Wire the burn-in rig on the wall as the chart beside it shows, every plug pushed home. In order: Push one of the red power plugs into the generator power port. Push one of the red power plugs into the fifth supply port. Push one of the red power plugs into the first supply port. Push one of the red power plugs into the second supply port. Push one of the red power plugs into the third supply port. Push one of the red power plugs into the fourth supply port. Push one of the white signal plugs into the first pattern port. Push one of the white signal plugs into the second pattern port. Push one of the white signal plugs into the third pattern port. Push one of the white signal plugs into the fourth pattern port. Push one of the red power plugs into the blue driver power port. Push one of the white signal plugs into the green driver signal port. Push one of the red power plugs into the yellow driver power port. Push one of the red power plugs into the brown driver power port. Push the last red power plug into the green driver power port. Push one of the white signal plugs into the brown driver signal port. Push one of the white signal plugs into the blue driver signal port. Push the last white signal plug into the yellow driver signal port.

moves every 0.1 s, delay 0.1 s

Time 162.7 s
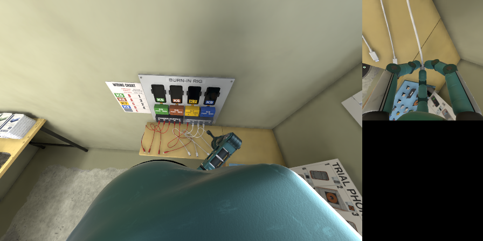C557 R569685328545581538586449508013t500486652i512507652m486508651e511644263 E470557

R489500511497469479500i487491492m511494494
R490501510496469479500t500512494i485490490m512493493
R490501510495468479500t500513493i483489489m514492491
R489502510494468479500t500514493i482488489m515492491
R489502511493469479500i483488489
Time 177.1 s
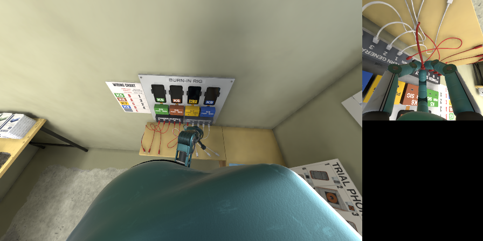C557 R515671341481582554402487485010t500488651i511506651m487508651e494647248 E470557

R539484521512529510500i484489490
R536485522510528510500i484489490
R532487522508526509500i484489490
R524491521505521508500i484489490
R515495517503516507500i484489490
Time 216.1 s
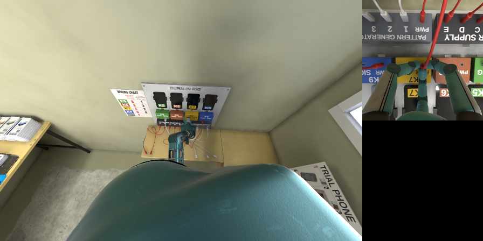C557 R513674365506540591415454526008t500485652i512507652m493504648e494647251 E470557

R499497488m498501500
R499490480t500499499m499500500
R497483476500501501500t500499500i501501500m498501501
R492486479501506507500i502501500m496502502
R487493484503512514500t500499500m495503503
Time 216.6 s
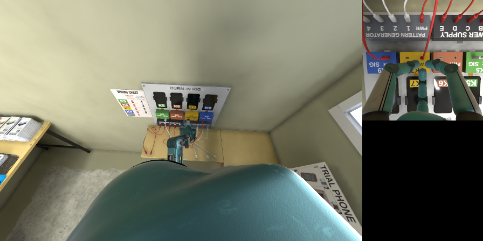C557 R512669355507541591416453528012t500483652i514508652m491505649e494647243 E470557

R477499485504517520500t500499500m495503503
R468503483503520525500m496502502
R463507484502521528500t500499501
R460510485500521529500m498501501
R459513487497522528500
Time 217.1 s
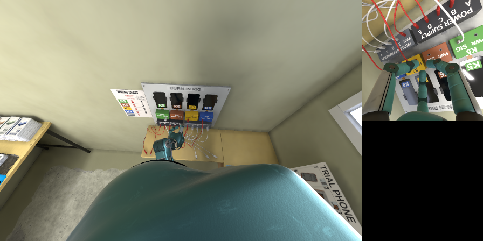C557 R497670346522542588458422547019t500482652i515509652m485509652e496647241 E470557

R459515489495522527500
R458517490493523527500
R458517491491524526500
R458516491489525524500
R459516491488525522500
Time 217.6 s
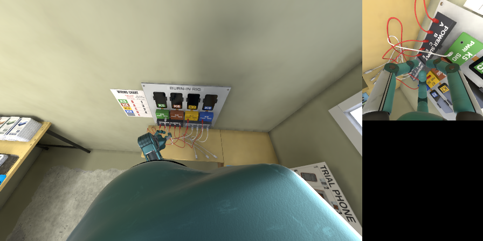C557 R475679339532564570522423560020t500482653i515509652m484509652e491647252 E470557

R459517491486525522500
R459518491485526521500
R460519491484526519500
R460522491483526519500
R462526491483527517500
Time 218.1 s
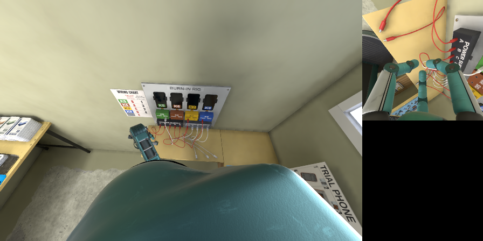C557 R452690333530590533574457551020t500482653i515509652m484509652e482644266 E470557

R465530491483528516500
R470533492484527514500
R476534494486526511500
R483530496489522508500
R489523498491517505500
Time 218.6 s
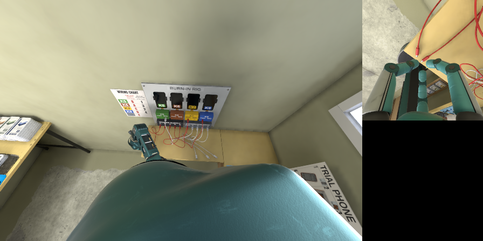C557 R436708327514599494598487515020t500482653i515509652m484509652e478640276 E470557

R495513500495509503500
hold
hold
R500500500
R500502500
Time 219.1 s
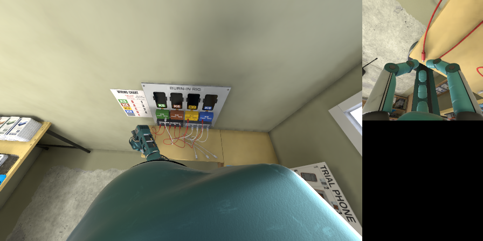C557 R433712327509599486600492504020t500482653i515509652m484509652e477639279 E470557

R501512501
R502521502
R502520501
R500514501
R500509500
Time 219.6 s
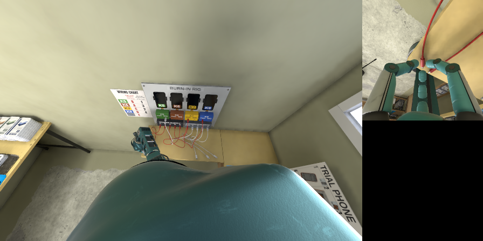C557 R434720327509599486600492504020t500482653i515509652m484509652e476638281 E470557

R500505499
R501504499
R501504499
R501503499
R500502500
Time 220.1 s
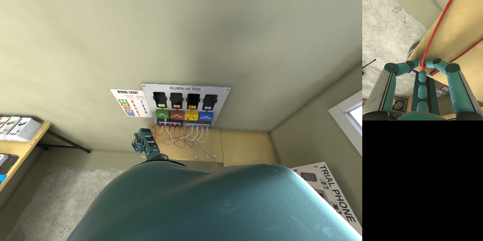C557 R434723327509599486600492504021t500482653i515509652m483510652e475637283 E470557

hold
hold
Rm501499500
Rt500505500i497498501m500500501
Rm500500501
R500502500499500499500t500506500i496498500m499500500
